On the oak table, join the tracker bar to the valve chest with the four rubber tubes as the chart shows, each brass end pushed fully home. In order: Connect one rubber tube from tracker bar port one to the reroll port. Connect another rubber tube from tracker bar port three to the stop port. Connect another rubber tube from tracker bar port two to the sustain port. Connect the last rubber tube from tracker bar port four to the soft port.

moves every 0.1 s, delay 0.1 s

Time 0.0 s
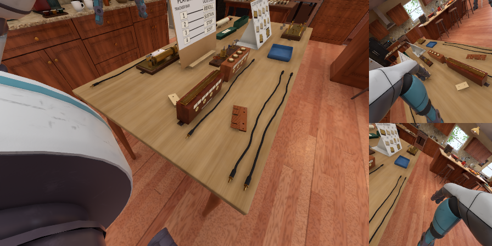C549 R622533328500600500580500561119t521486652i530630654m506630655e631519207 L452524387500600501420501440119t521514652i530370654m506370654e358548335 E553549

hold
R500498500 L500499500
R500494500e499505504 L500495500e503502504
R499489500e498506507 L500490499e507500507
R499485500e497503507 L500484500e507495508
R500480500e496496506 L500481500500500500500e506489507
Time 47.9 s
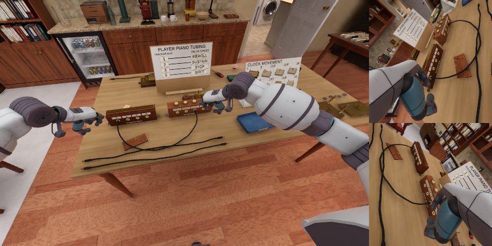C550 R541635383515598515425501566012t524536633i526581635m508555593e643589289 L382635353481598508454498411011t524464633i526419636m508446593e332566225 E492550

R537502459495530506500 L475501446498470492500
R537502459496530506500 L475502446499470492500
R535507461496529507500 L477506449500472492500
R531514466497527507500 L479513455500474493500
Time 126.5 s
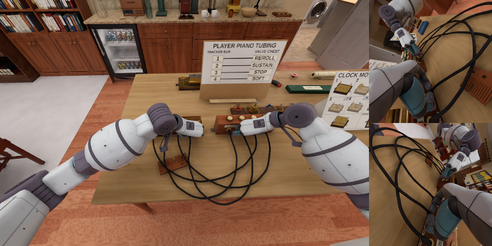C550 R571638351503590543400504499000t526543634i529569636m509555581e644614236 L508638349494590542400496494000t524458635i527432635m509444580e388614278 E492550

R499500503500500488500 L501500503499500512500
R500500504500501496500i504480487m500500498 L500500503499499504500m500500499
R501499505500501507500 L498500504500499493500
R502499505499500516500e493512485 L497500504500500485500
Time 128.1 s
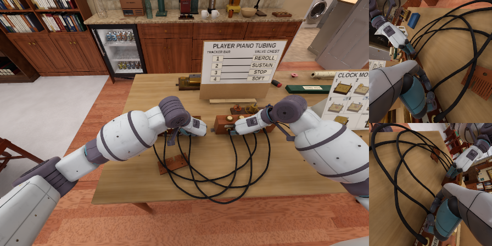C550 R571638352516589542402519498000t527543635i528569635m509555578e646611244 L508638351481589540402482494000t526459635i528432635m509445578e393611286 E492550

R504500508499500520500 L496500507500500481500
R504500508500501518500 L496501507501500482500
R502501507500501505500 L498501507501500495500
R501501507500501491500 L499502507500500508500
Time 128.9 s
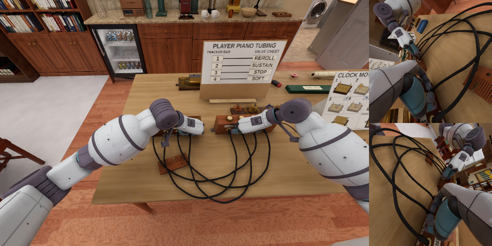C550 R570638353504591541400506498000t528543635i527569635m509555578e645613241 L508638352493591541400495494000t526458635i528433636m509445578e389613281 E492550

R502500506500501499500
R500501505500501492500
R499501504500501486500
R499501503500500488500
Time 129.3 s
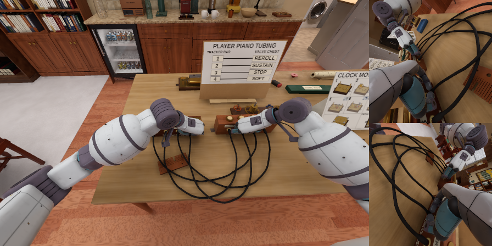C550 R570638353508591541400509499000t527543635i527569635m509555578e645612242 L508638352493591541400495494000t526458635i528432636m509445578e390613281 E492550

R500501503500500496500
R502500504500500507500
R503500504499500516500e494512483 Lt502477487i503519487
R503500504499500520500
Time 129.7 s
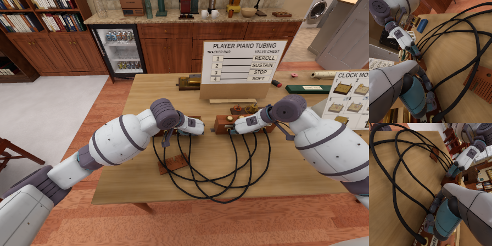C550 R570638353514590542401516499000t527543635i527569635m509555578e646610244 L508638352493591541400495494000t526458635i528432636m509445578e390613281 E492550

R503501504499500520500
R502501504499501513500
R500501504499501504500
R499501505500500493500
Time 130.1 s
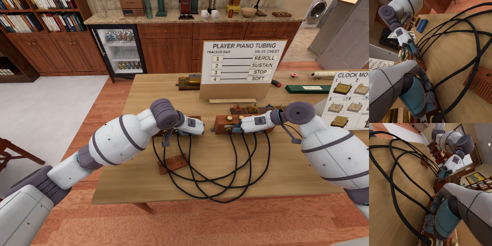C550 R570638353492591541400491499000t527543635i527569636m509555578e643616237 L508638352493591541400495494000t526458635i528432636m509445578e390613281 E492550

R498501505501500484500
R498501505501500480500
R499501505500501482500
R501500505500501496500
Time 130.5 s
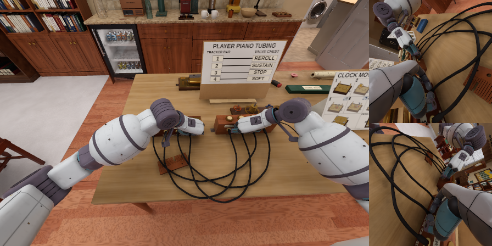C550 R570638354507591541400509498000t528543635i527569635m509555578e646611242 L508638352492591541400495494000t526458635i528432636m509445578e390613281 E492550

R502500505499500510500e496508491
R503500505499500519500e491515483
R503500506499500518500
R501501506500500505500
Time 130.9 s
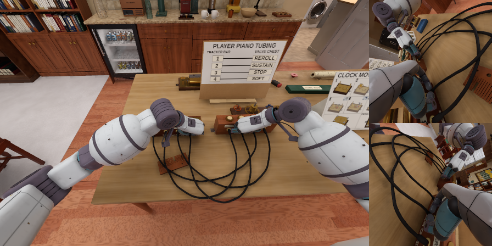C550 R570638354498591541400499499000t527543635i527569636m509555578e644614239 L508638352492591541400495494000t526458635i528432636m509445578e390613281 E492550

R499501507501500491500
R499501507500501489500
R500500506500501495500
hold
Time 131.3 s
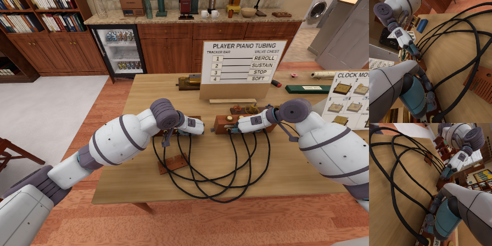C550 R570638354504591541400505498000t528542635i527568635m509555578e645612241 L508638352493591541400495494000t526458635i528432636m509445578e390613281 E492550

hold
R500501507500500492500 L499501506500500508500
R499502507500500485500 L500501506499500515500
R500501507500500488500 L500501507499500513500
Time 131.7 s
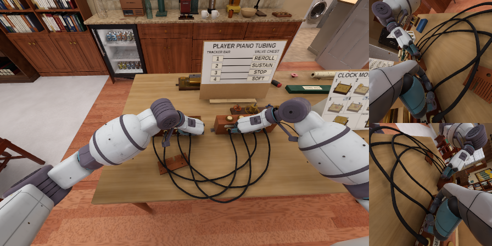C550 R570638354507591541400509499000t528542635i527568635m509555578e646611243 L508638352489591541401491494000t526458635i528432636m509445578e391613283 E492550

R501501507 L499500507499500504500
R503500507500501507500 L497500506500499493500
R503500507499501514500 L497499506500499486500
R502500504499500512500 L498500503500500489500
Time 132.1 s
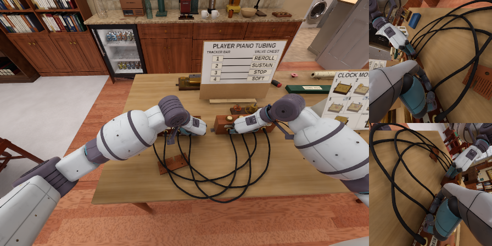C550 R570638354511590541401513499000t528542635i527568635m509555578e646610243 L508638352486590540401487494000t526458635i528433635m509445578e391612283 E492550

R501500501500500505500t499518490i503486492 L499500500500500495500t501482490i503515491
R500501500t500506497i501495497 Lt501494497i501505497
Rt500499500i500500499 L500500500t501500500i501500500
Ri500501500 Lt501501500i501499500
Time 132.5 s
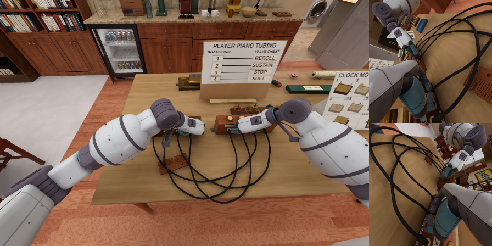C550 R570638353504591541400505499000t528542635i527568635m509555578e647610240 L508638351492591540400494494000t526459635i528432636m509445578e390613280 E492550

Rt500499500i500501500 Lt500502500
Rt500499500i500502500 Li500498500
Rt500496500i499503500 Lt500503500i499497500
Rt499494499i499507500m500499504 Lt500505499i499492499m500501504
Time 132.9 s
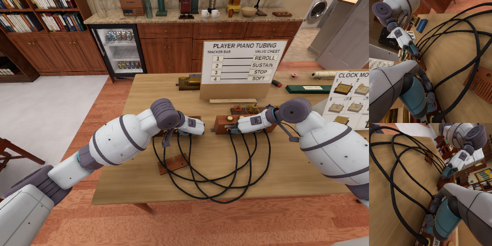C550 R570638353505591541400506499001t528541635i527570635m509555578e647610240 L508638351492591540400494494002t526460635i528431636m509445578e390613280 E492550

Rt497496499m500499506 Lt499503498i499493499m500501507
Rt497500499m500499512 Lt499500499i499495500m500499509
Rt498502499i500502500m500501510 Lt499497499m500500508
Rt499503499m500501508 Lm500500507
